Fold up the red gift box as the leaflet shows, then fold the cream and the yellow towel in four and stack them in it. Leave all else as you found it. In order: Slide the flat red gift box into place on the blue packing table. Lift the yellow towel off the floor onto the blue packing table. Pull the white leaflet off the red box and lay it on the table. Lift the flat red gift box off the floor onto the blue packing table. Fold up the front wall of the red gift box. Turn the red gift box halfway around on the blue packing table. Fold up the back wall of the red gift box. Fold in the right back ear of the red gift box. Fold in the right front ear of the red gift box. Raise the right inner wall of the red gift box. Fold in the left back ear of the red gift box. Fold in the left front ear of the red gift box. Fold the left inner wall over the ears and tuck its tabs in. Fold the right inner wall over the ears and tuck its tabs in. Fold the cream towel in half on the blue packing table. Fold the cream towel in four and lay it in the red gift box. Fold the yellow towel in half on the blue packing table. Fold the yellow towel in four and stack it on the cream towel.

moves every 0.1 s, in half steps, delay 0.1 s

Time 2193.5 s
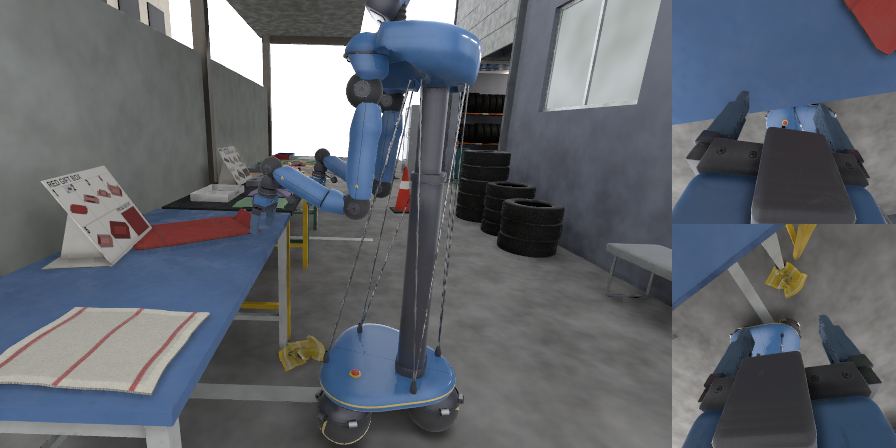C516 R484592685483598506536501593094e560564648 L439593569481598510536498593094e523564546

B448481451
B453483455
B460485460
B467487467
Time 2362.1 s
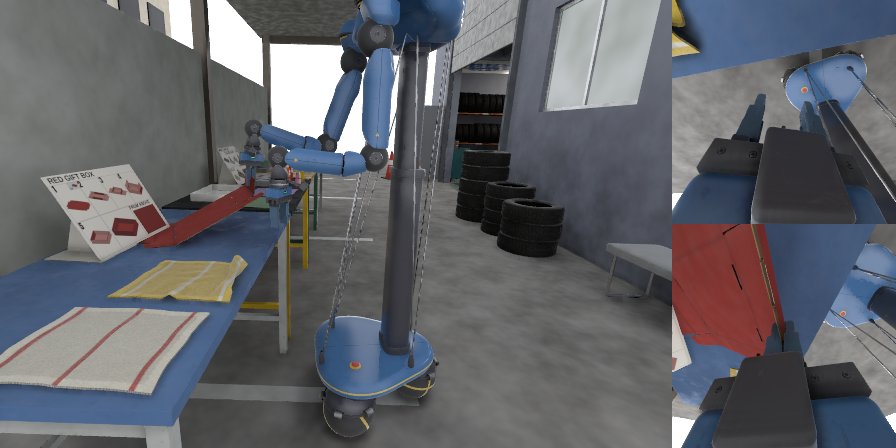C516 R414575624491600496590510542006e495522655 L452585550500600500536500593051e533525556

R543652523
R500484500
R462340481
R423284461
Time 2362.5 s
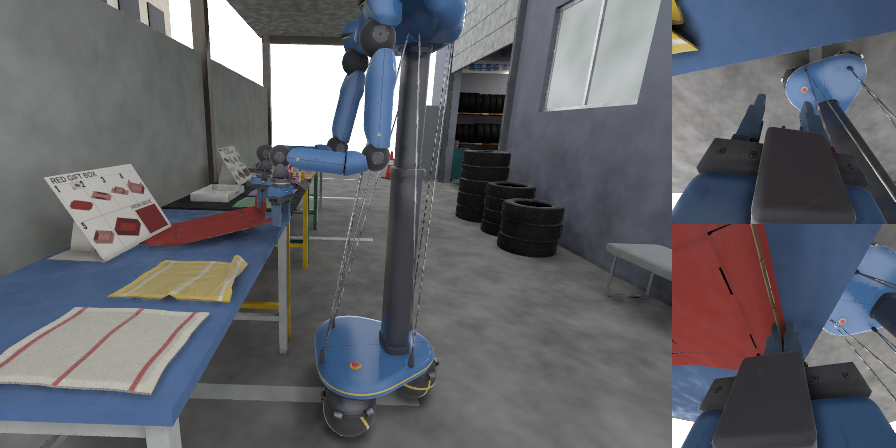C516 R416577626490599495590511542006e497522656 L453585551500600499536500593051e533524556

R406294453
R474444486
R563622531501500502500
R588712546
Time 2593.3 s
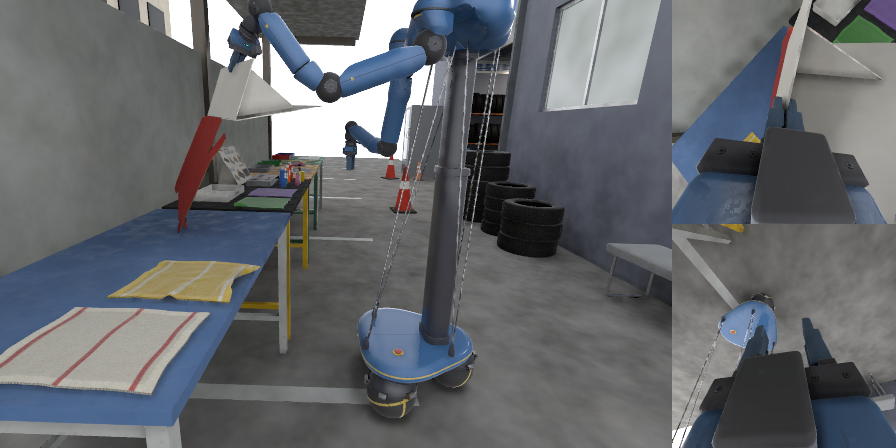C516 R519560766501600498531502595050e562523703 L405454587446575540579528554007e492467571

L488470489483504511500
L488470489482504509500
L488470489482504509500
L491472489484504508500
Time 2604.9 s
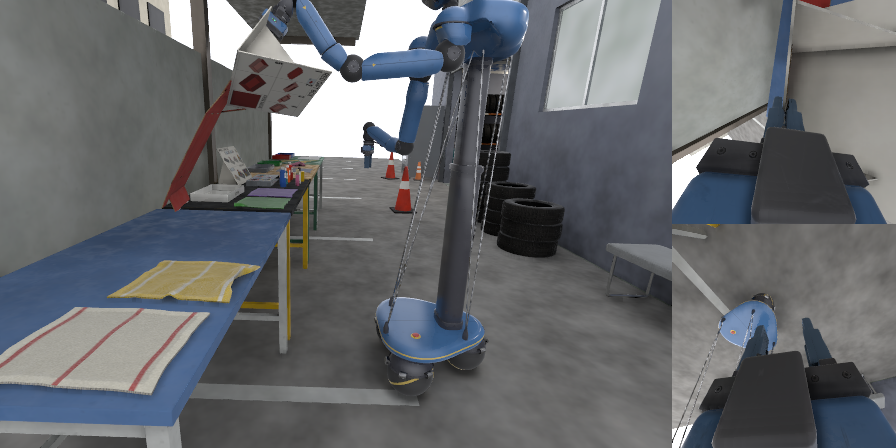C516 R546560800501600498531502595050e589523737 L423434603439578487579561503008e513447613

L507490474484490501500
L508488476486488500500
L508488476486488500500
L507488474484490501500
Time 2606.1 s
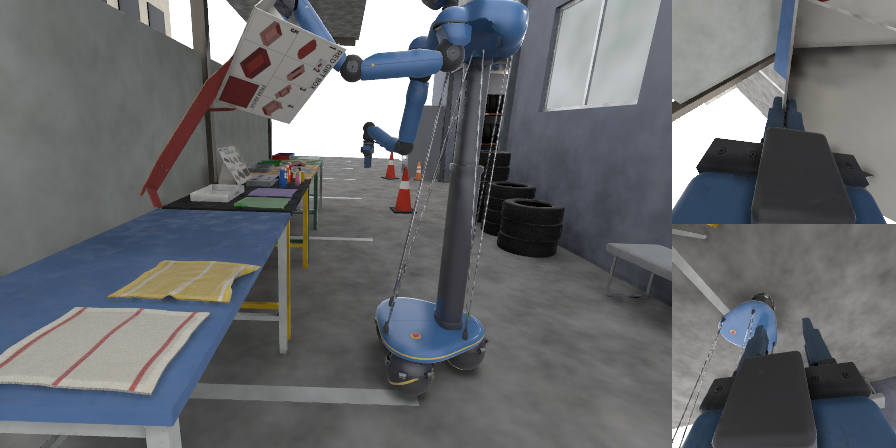C516 R546560800501600498531502595050e589523737 L427430586448568449578562503008e513447615

L507490481488492500500
L506492487491494501500
L504494491493496500500
L504494495
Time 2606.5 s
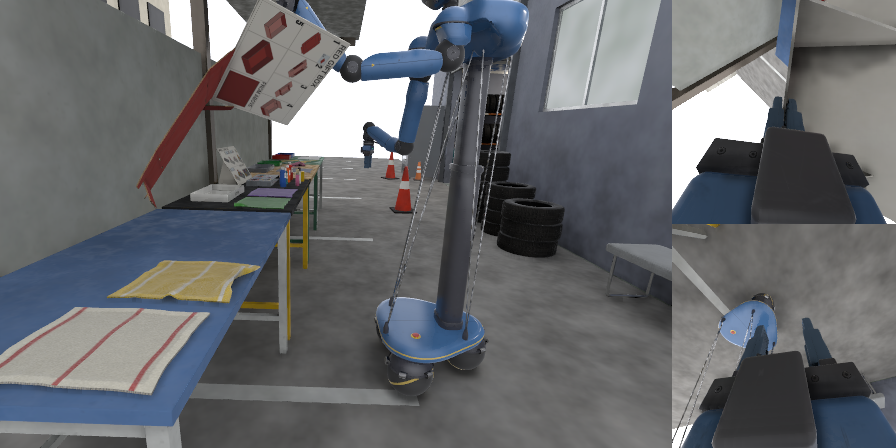C516 R546560800501600498531501595050e589523737 L427429582451565442579562503008e513447616

L504496500496500500500
L503496501
hold
hold
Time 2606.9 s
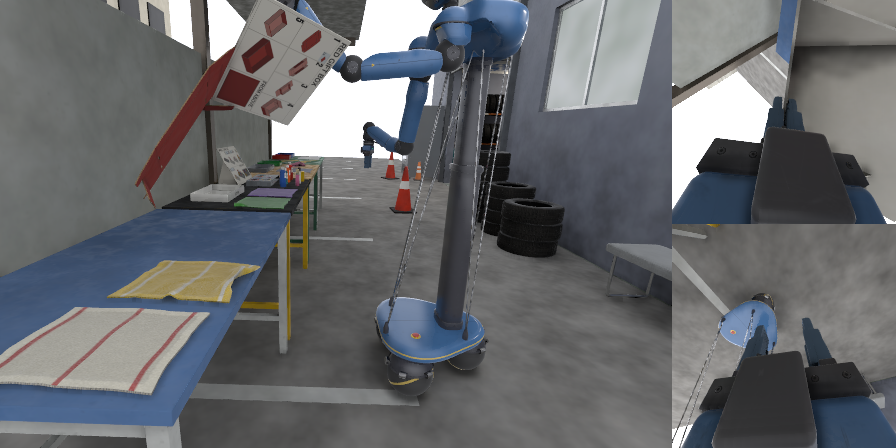C516 R546560800501600498531502595050e589523737 L428428581451564441579562503008e513447616

hold
hold
hold
hold
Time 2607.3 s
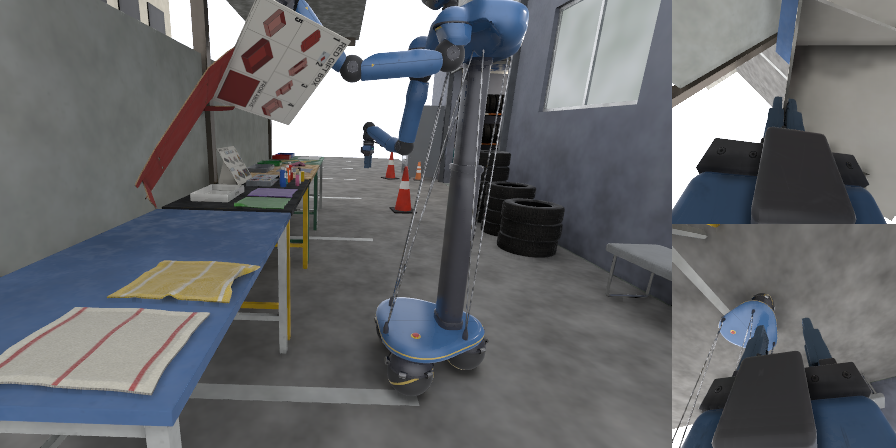C516 R546560800501600498531502595050e589523737 L428428581452565441579562503008e513447616

hold
hold
hold
hold
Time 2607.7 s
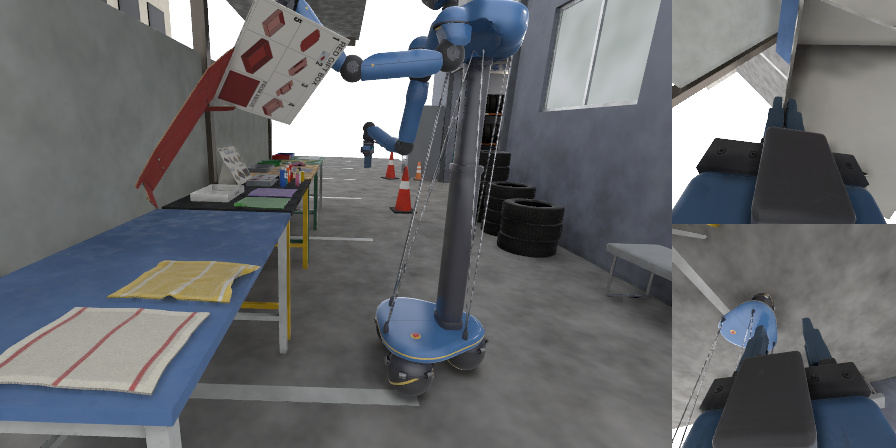C516 R546560800501600498531502595050e589523737 L428428581452565441579561503008e513447616

hold
hold
hold
hold
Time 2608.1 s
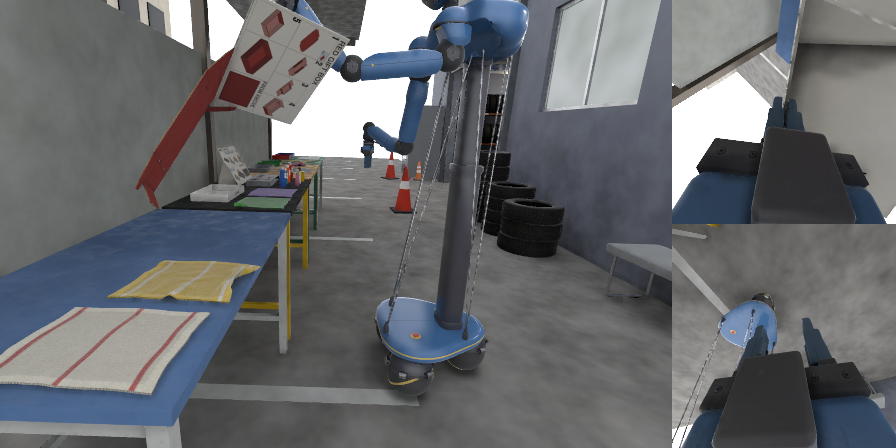C516 R546560800501600498531502595050e589523737 L428428581452565441579562503008e513447616

hold
hold
hold
hold
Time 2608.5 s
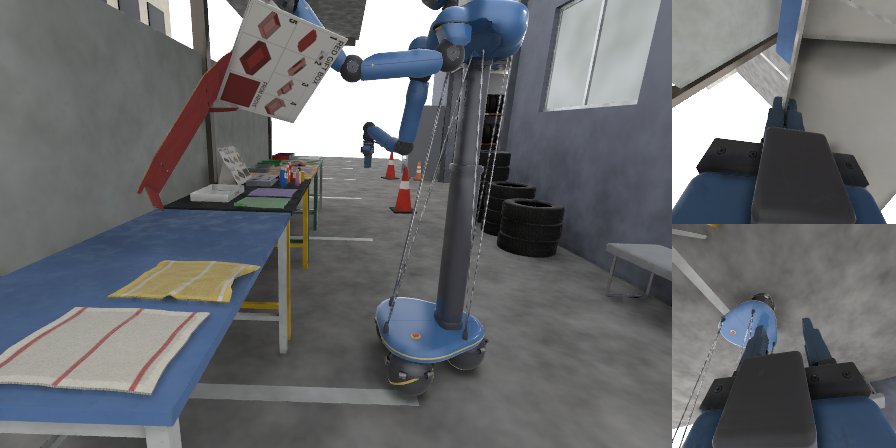C516 R546560800501600498531502595050e589523737 L428428581452565441579562503008e513447616

hold
hold
hold
hold
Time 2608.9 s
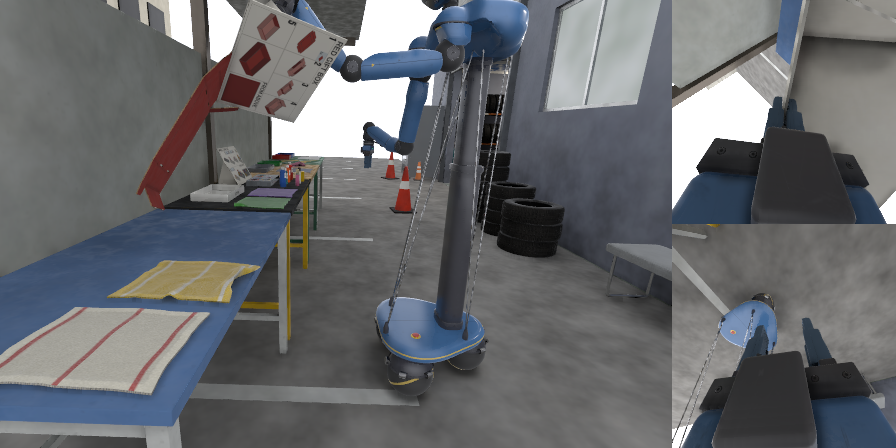C516 R546560800501600498531502595050e589523737 L428428581452565441579562503008e513447616

hold
hold
hold
hold
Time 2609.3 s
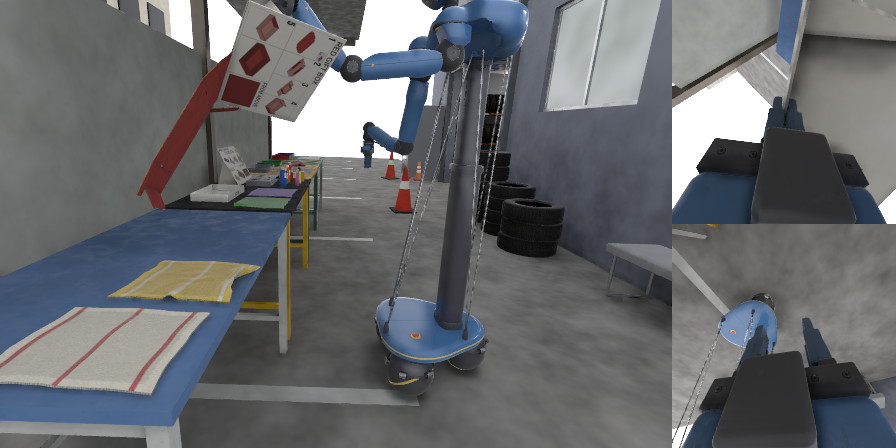C516 R546560800501600498531502595050e589523737 L428428581452565441579562503008e513447616

hold
hold
hold
hold
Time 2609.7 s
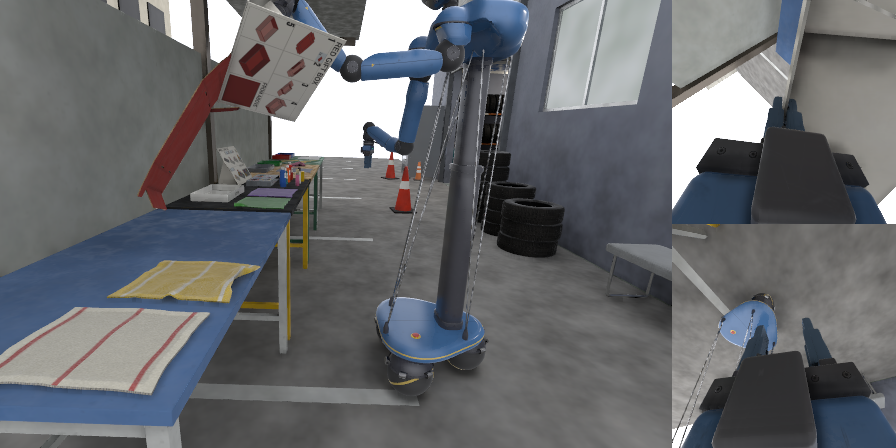C516 R546560800501600498531502595050e589523737 L428428581452565441579561503008e513447616

hold
hold
hold
hold
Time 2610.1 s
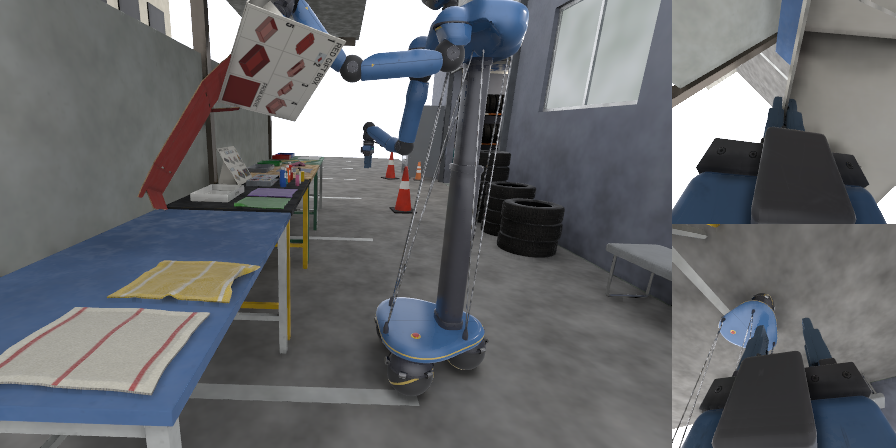C516 R546560800501600498531502595050e589523737 L428428581452565441579562503008e513447616

L503496501476530473500
L503496501453560445500
L503496501446568437500
L501496502453558449500
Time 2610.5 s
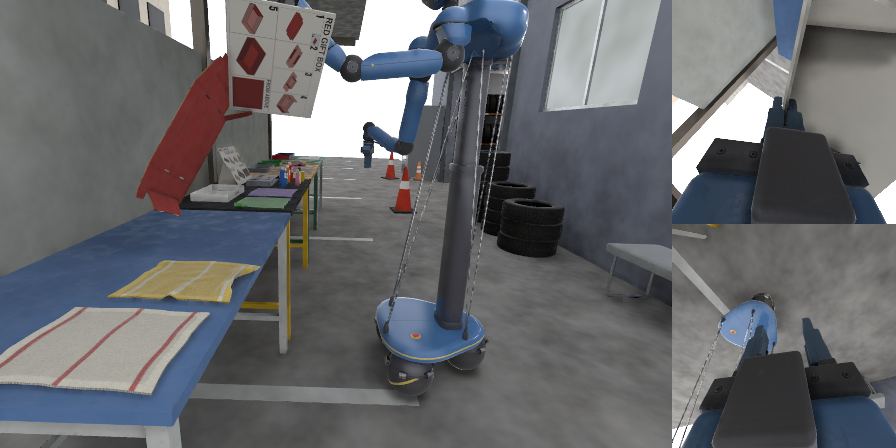C516 R546560800501600498531502595050e589523737 L428428581452565441588535467008e513447616

L501498502491510494500
L503498501531456542500
L503496501550432561500
L502496503553430566500
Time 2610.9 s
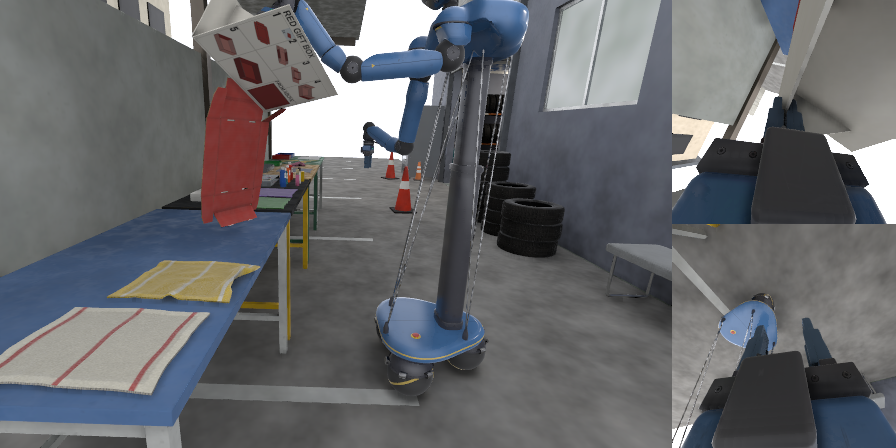C516 R546560800501600498531501595050e589523737 L428429581452564440587540473008e513447616

L503496501552430567500
L503496501544440558500
L502496499507490512500
L502498499471542462500
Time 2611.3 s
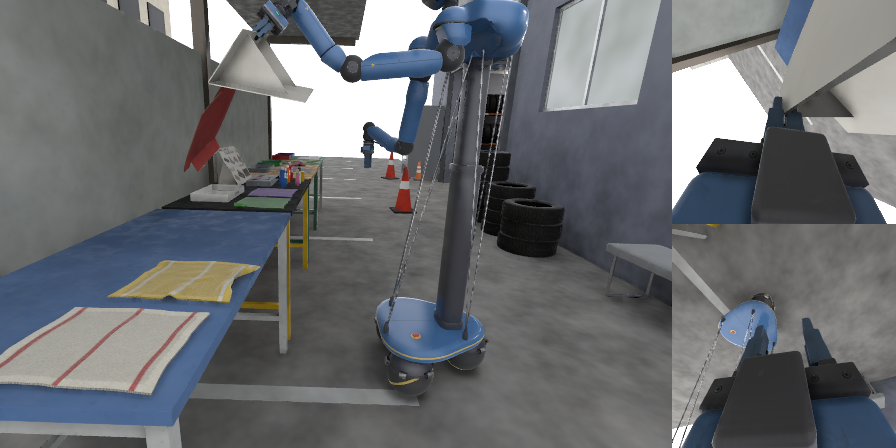C516 R546560800501600498531502595050e589523737 L428428582452564440563573526008e513447616

L502498499452566438500
L503496501448572433500
L504496502449570435500
L504496502456560445500
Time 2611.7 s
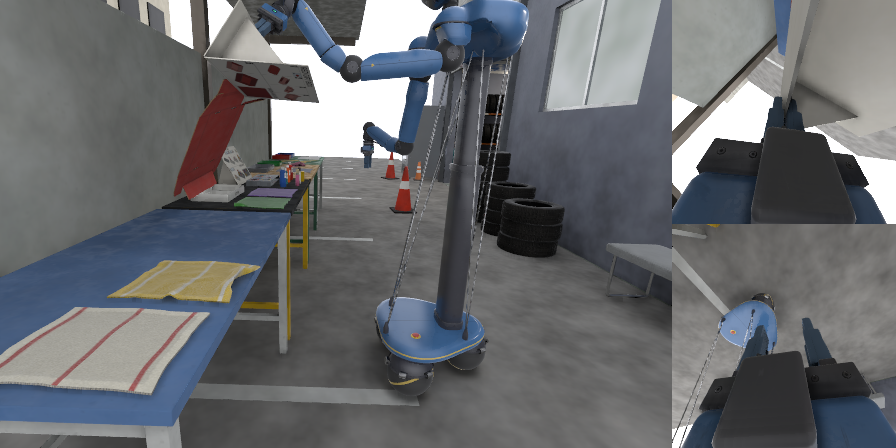C516 R546560800501600498531501595050e589523737 L427428581452565441588536468008e513447616

L503496501490512492500
L503496501530458540500
L501498502550434563500
L499498503553430566500
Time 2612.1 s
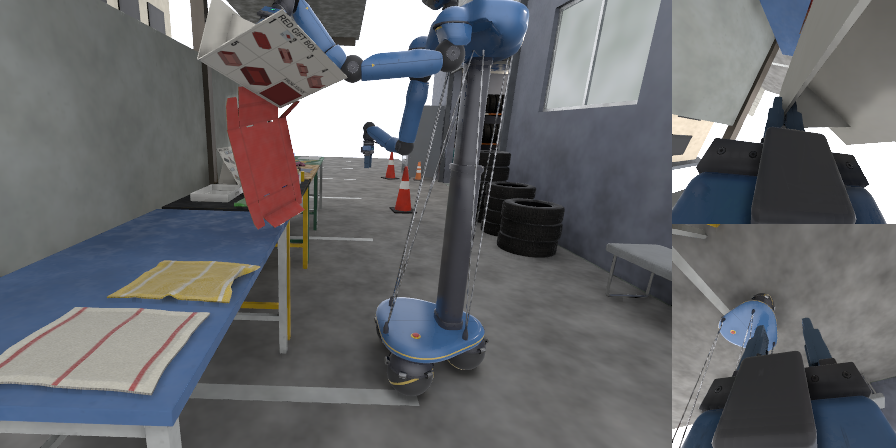C516 R546559800501600498531502595050e589523737 L428428581452564440587540472007e513447616

L501498502553430566500
L503496501550434561500
L504496500531460537500
hold
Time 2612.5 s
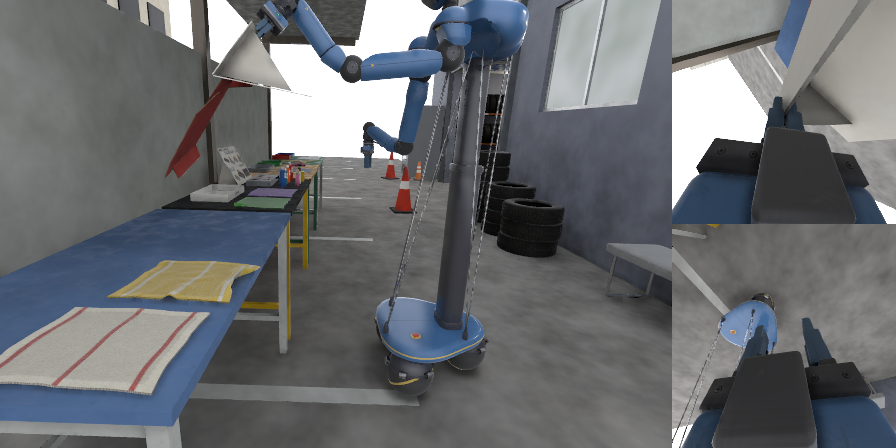C516 R546560800501600498531502595050e589523737 L427429581452564441559574532007e513447616

L503496501502498503500
hold
hold
hold
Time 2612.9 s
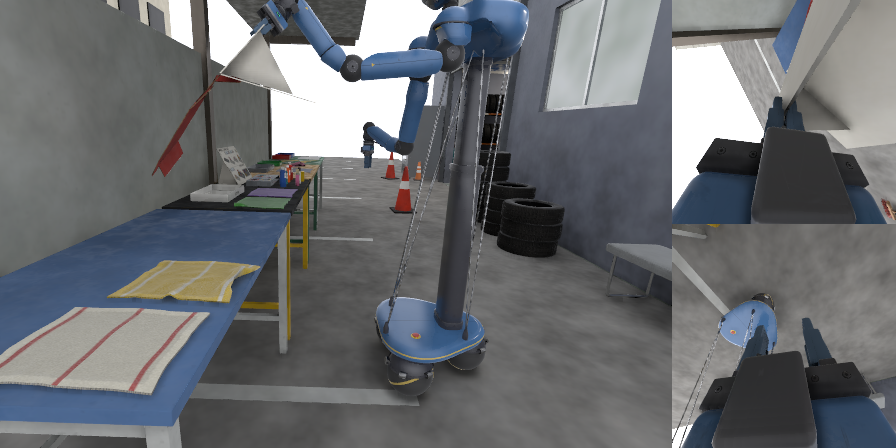C516 R546560800501600498531501595050e589523737 L428428581452565441557574535008e513447616

hold
hold
hold
hold
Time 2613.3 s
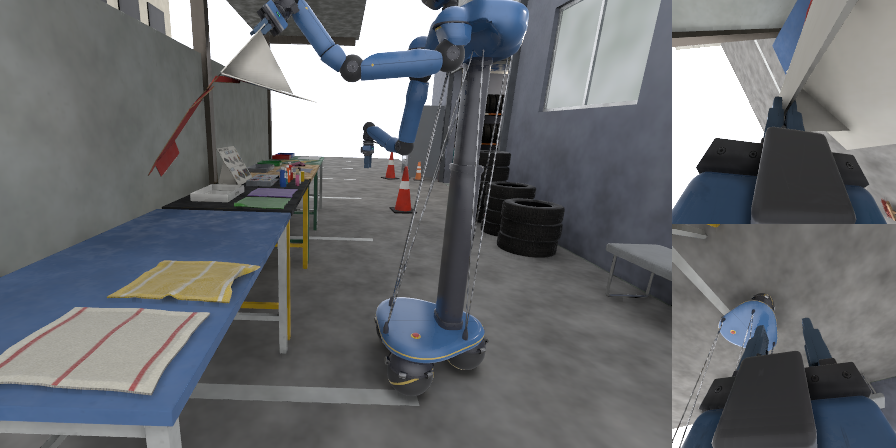C516 R546560800501600498531502595050e589523737 L428428581452565441557574535007e513447616

L503496501500500504500
hold
hold
L501496502501500502500
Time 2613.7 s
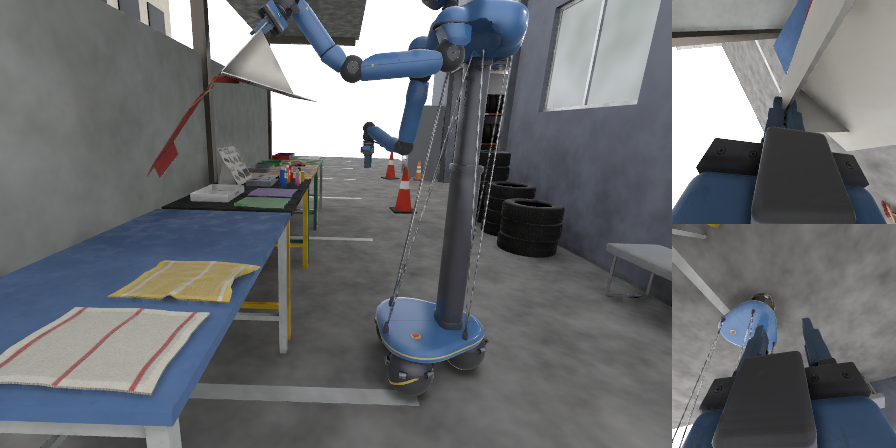C516 R546560800501600498531502595050e589523737 L428428581451564441556575535007e513447616

hold
hold
hold
hold
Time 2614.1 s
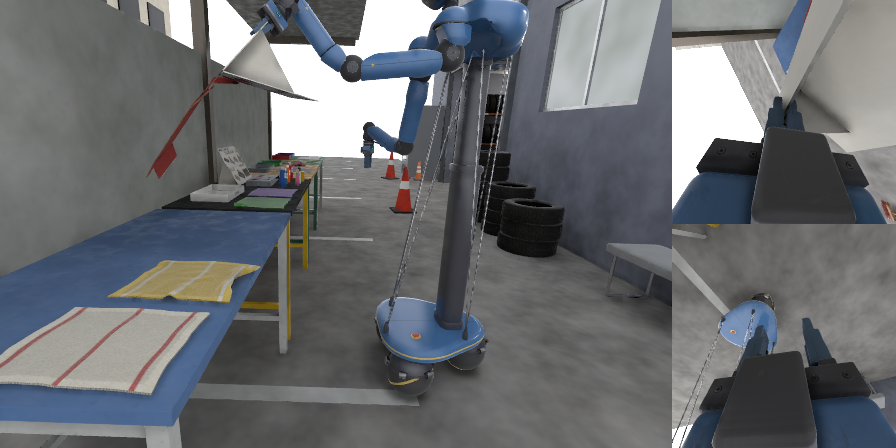C516 R546560800501600498531502595050e589523737 L428428581452564441556575535007e513447616

hold
hold
hold
hold
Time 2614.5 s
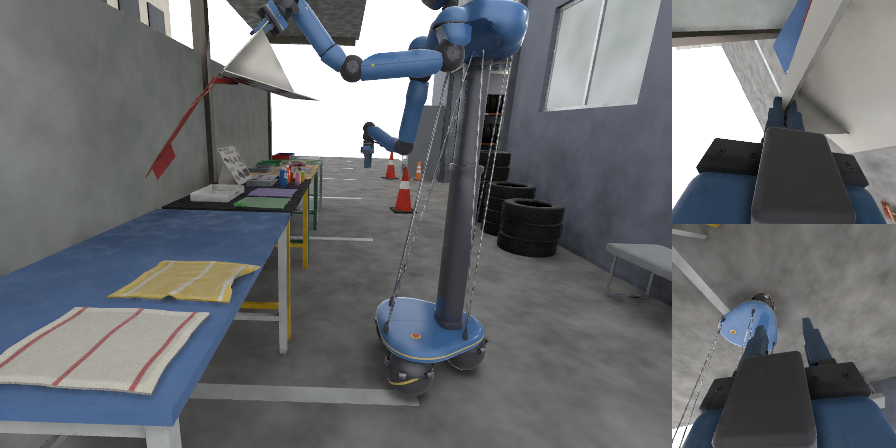C516 R546560800501600498531502595050e589523737 L428428581452564441556575535007e513447616

L503498501
hold
hold
hold
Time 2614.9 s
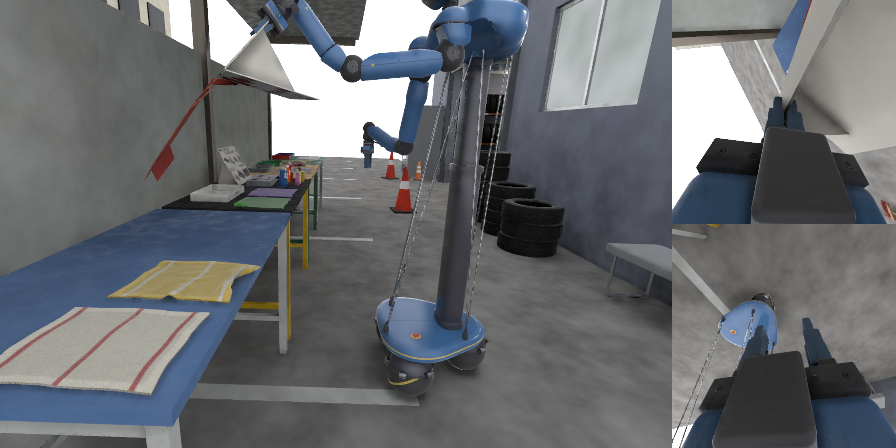C516 R546560800501600498531502595050e589523737 L428429581452565441557574535007e513447616

hold
hold
hold
hold
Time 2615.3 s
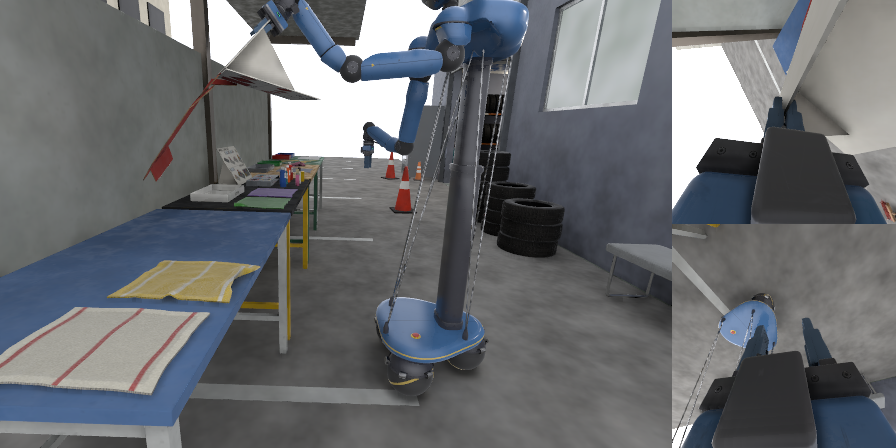C516 R546560800501600498531502595050e589523737 L428428581452564441556575535007e513447616

hold
hold
hold
hold
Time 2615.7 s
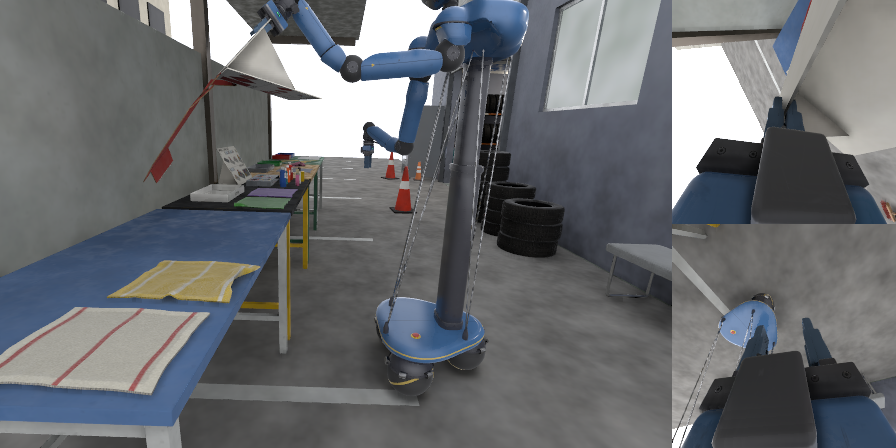C516 R546560800501600498531502595050e589523737 L428428581451564441556575535007e513447616

hold
hold
hold
hold
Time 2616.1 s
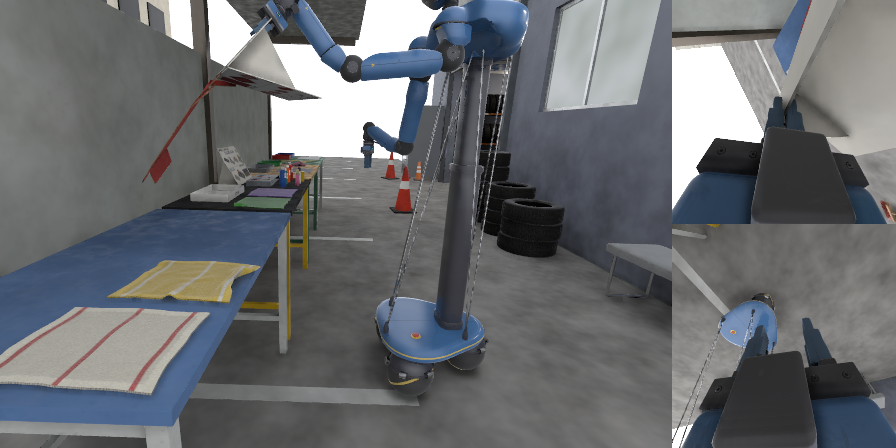C516 R546560800501600498531502595050e589523737 L428428581452565441556575535007e513447616

hold
hold
hold
hold
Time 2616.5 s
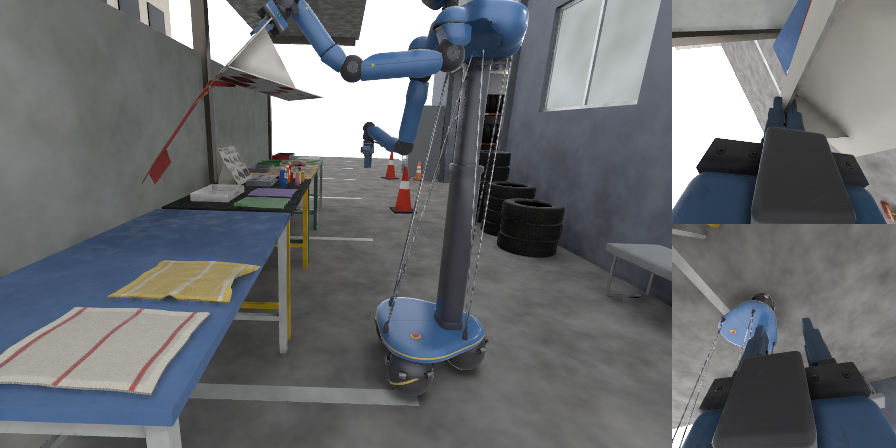C516 R546560800501600498531502595050e589523737 L428428581452565441556575535007e513447616

hold
hold
hold
hold
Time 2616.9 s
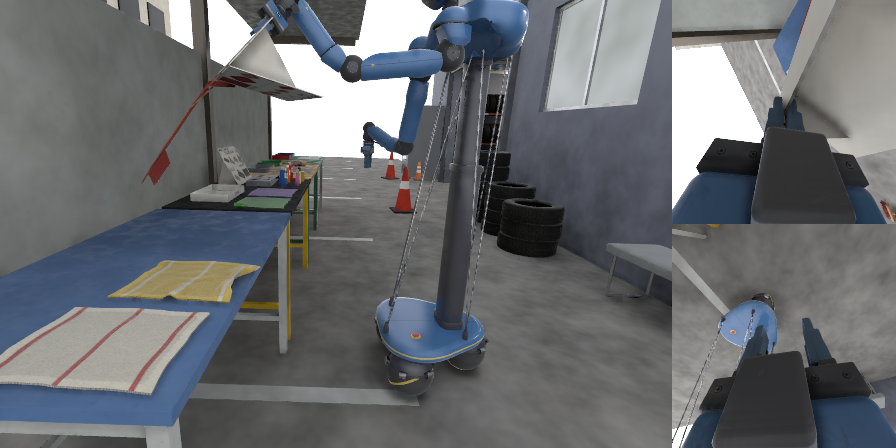C516 R546560800501600498531502595050e589523737 L428429581452565441557575535007e513447616

hold
hold
hold
hold
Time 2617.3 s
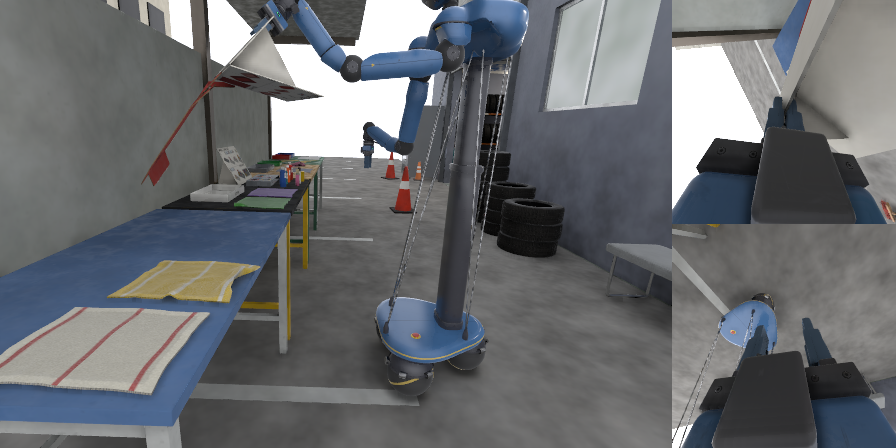C516 R546560800501600498531502595050e589523737 L428429581452565441557575535007e513447616

hold
hold
hold
hold
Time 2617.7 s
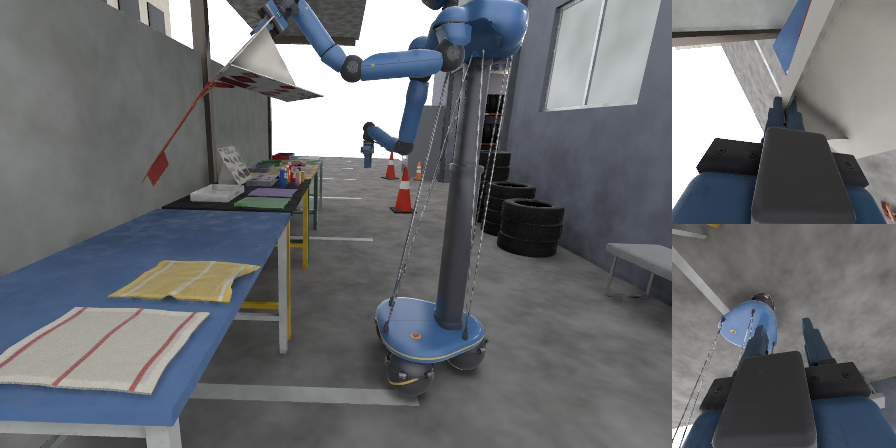C516 R546560800501600498531502595050e589523737 L428428581452565441557575535007e513447616

hold
hold
hold
hold
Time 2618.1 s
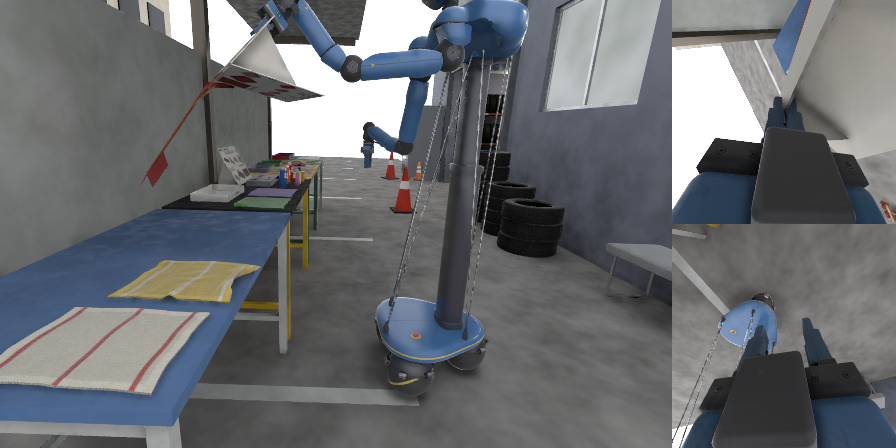C516 R546560800501600498531502595050e589523737 L428429581452565441557574535007e513447616

hold
hold
hold
hold
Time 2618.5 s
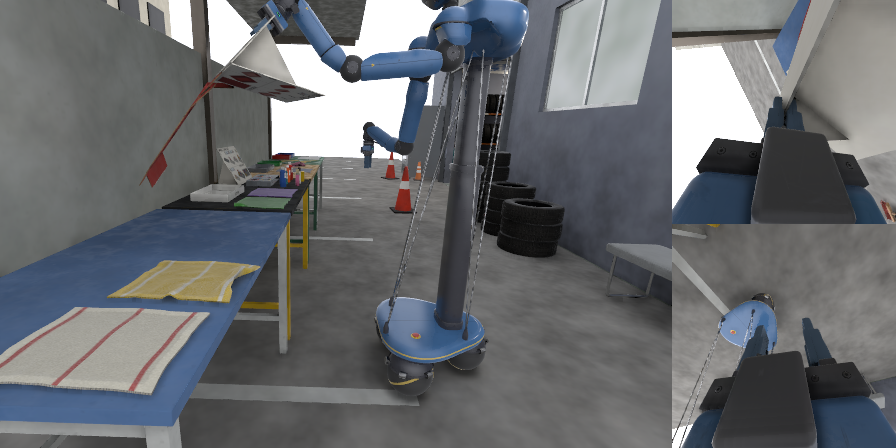C516 R546560800501600498531502595050e589523737 L428429581452565441556575535007e513447616

hold
hold
hold
hold
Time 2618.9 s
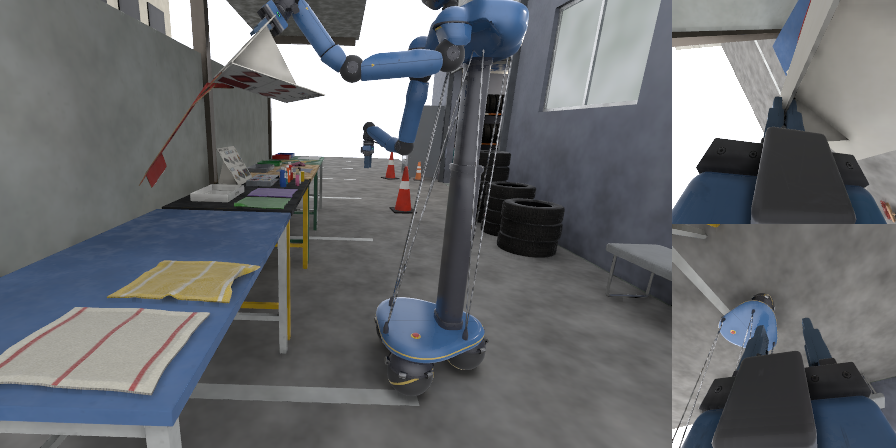C516 R546560800501600498531502595050e589523737 L428429581452565441557575535007e513447616

hold
hold
hold
hold
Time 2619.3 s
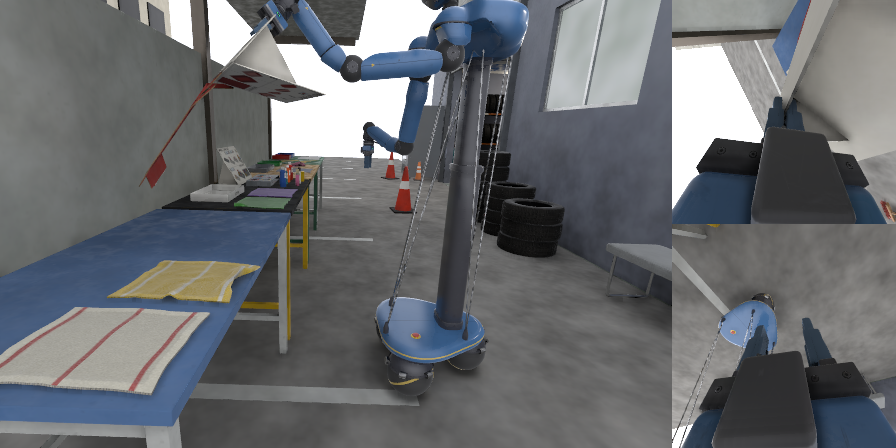C516 R546560800501600498531502595050e589523737 L428428581452564441556575535007e513447616

hold
hold
hold
hold
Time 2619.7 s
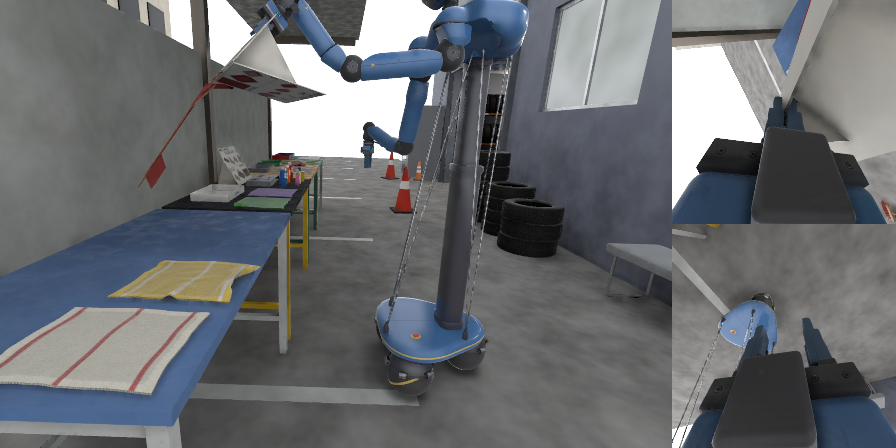C516 R546560800501600498531502595050e589523737 L428428581452565441556575535007e513447616

hold
hold
hold
hold
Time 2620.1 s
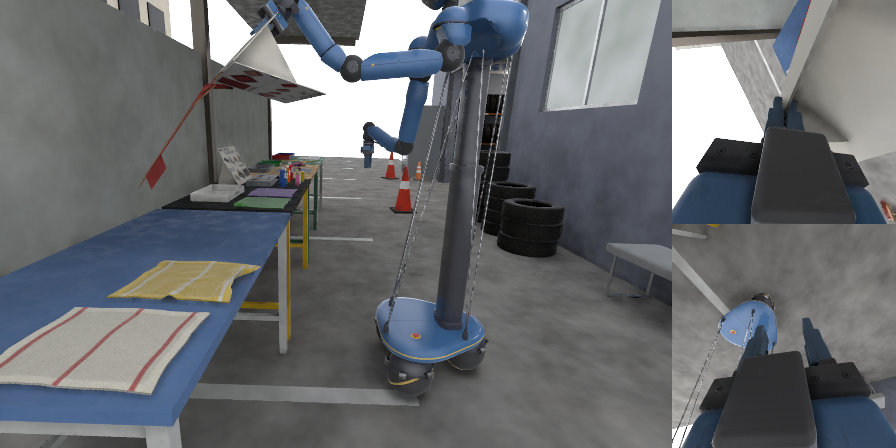C516 R546560800501600498531502595050e589523737 L428428581452565441556575535007e513447616

hold
hold
hold
hold
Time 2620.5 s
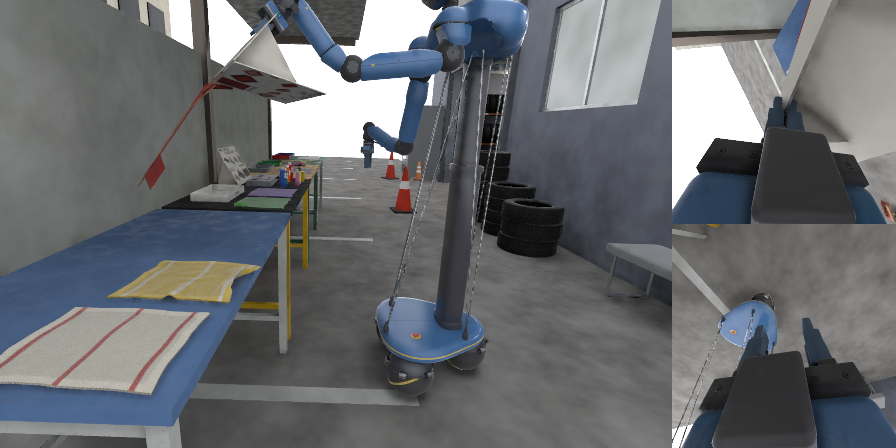C516 R546560800501600498531502595050e589523737 L428429581452565441557574535007e513447616

hold
hold
hold
hold
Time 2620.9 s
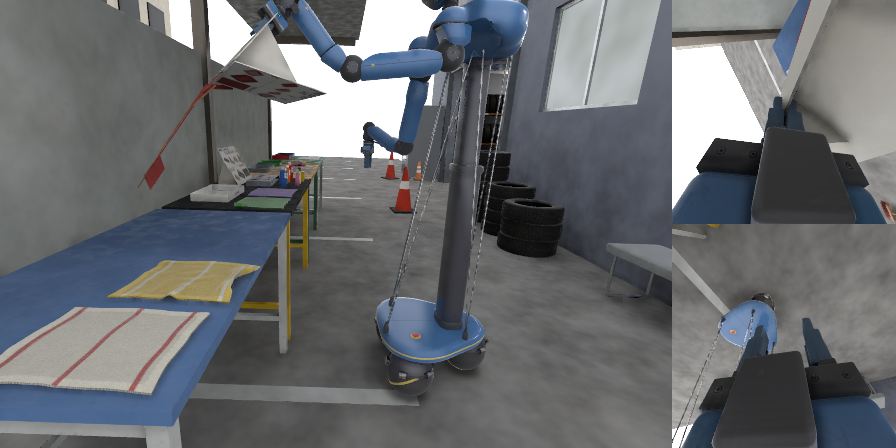C516 R546560800501600498531502595050e589523737 L428428581452565441556575535007e513447616

hold
hold
hold
hold
